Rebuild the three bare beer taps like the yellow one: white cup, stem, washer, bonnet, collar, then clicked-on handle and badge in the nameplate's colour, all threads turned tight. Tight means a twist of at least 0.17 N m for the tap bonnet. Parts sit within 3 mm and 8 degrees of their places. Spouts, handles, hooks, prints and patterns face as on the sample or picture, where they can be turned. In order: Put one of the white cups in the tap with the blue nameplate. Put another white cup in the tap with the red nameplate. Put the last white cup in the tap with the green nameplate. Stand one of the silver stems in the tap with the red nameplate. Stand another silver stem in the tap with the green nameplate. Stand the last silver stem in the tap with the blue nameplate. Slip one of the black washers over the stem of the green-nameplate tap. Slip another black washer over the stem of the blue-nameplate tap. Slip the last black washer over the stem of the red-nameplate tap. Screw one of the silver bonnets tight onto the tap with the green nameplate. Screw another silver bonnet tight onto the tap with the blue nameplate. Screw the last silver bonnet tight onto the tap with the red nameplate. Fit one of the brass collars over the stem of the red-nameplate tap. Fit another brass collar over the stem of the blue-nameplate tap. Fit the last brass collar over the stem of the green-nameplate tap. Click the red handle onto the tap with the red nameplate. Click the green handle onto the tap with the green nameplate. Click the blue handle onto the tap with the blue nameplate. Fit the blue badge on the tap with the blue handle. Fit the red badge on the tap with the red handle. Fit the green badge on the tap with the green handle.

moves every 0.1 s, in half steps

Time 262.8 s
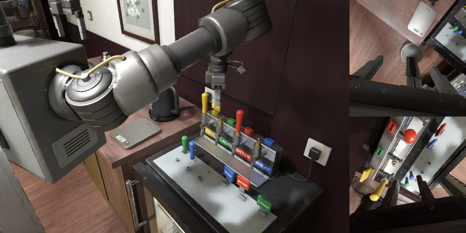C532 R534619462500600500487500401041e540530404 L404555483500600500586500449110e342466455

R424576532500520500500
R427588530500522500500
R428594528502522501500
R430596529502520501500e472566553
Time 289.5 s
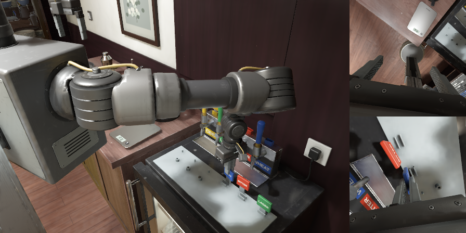C532 R545674425500600500411500454008e553565378 L404555483500600500586500449110e342467455

R503422499e507450483
R505398499500498500500e508436474
R514384499e504430472
R520380498500496500500
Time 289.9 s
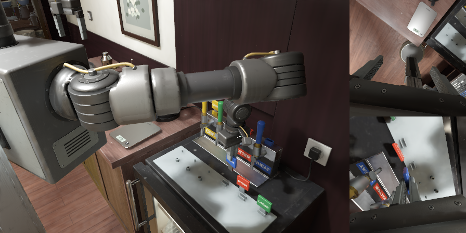C532 R547655425500600501411501454008e554553373 L404555483500600500586500449110e342466455

R524380498499496502500
R527382497499496502500
R532382497500496500500
R531382499498494499500e488428484
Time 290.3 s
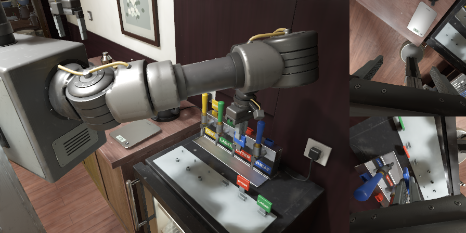C532 R553630424500600501413500451008e554541366 L404555483500600500586500449110e342466455

R529386498498494499500e483422493
R530388501498494499500e479420497
R534404508500496500500e480436507
R541422517500496500500e479444520
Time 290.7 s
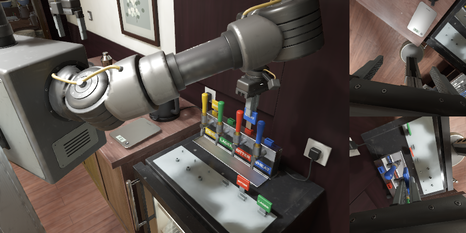C532 R559607424500600501415500448008e550526365 L404555483500600500586500449110e342466455

R552444526500496500500e478450538
R562458536498496499500
R568476546498496499500
R569492552500496500500
